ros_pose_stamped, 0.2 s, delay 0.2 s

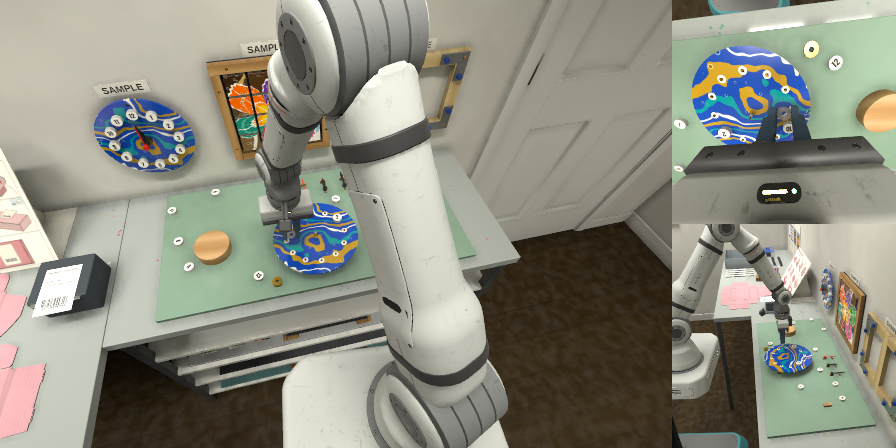R 462 194 102, 0 1 -100, -10 99 1, 19. Base. Head -7 53. Camera -3 141 748, 59 -7 -80, -12 -99 0
pose: {position: {x: 0.4616, y: 0.1943, z: 0.1020}, orientation: {x: 0.051, y: -0.999, z: -0.003, w: 0.000}}
gripper: {position: 0.0195}
base: {forward: 0.0000, left: 0.0000, turn_left: 0.000}
head: {pan: -0.118, tilt: 0.930}

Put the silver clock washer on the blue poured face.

pose: {position: {x: 0.4879, y: 0.1356, z: 0.0924}, orientation: {x: 0.051, y: -0.999, z: 0.000, w: -0.001}}
gripper: {position: 0.0002}
head: {pan: -0.117, tilt: 0.929}
